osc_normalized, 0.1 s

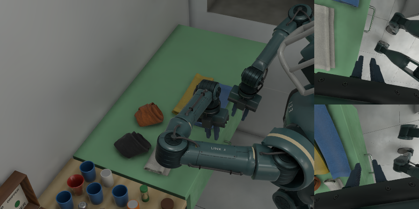R 384 -80 844, 20 4 -98, -95 -21 -21, 30. L 369 112 909, -6 -1 -100, -97 -24 6, 18. Base. Camera -313 1068 2174, 51 -52 -68, -76 -64 -8

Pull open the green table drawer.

[-0.022, 0.051, -0.080, 0.018, -0.070, -0.009, 0.45, 0.000, 0.000, 0.000, 0.000, 0.000, 0.000, 0.66, 0.000, 0.000, 0.000]
